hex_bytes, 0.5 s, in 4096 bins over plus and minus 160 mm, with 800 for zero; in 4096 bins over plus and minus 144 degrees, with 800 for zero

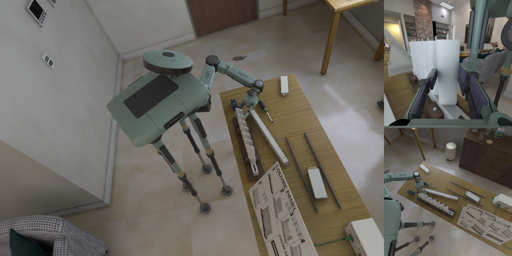R -15 1230 940, -55 0 -84, -84 0 55, 45. Base. Camera 2170, -21 79 58, 97 26 0

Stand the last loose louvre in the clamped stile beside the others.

800800800800800800844800800800
